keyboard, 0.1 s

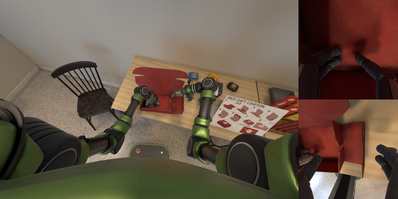R 234 758 396, -16 98 12, 98 17 -9, 110, tips 0 -64 146, 12 63 146, -12 63 146. L 29 880 380, 5 100 0, 99 -5 -9, 25, tips 0 22 146, 12 -21 146, -12 -20 146. Base. Camera 1700, 0 90 45, 100 0 0

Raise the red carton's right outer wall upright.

-
